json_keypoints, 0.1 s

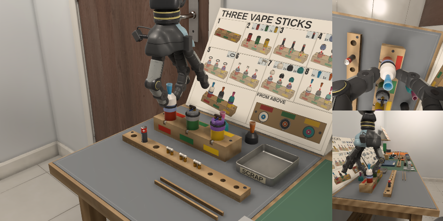R 661 279 103, 1 0 -100, 97 23 1, 26, tips 0 -25 175, 30 107 170, 0 24 178, -30 108 170. Camera 145 -393 448, 54 73 -42, 79 -61 -3
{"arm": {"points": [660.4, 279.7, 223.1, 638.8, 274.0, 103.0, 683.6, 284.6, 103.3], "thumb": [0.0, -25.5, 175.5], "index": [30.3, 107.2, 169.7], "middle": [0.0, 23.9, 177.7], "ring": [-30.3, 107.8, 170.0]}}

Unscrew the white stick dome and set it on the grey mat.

{"arm": {"points": [660.2, 280.3, 222.8, 648.1, 270.9, 102.8, 673.0, 289.9, 102.9], "thumb": [0.0, -18.8, 173.2], "index": [30.3, 99.1, 174.7], "middle": [0.0, 11.7, 174.2], "ring": [-30.3, 102.2, 173.5]}}
